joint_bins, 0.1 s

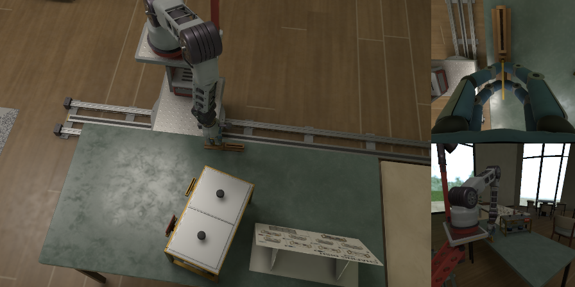R joints -33 58 129 -35 -16 65, 459 248 63, 0 18 -98, 100 4 1, 0, tips 18 -7 146, 18 7 147, -18 7 146, -18 -8 146. Torso joints 596. Base. Camera 1263 372 1607, -45 -7 -89, -15 99 0

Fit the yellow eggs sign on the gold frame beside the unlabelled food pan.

130 121 132 129 129 137 0 128 128 128 128 128 128 128 128 128 128 128 128 128 128 128 128
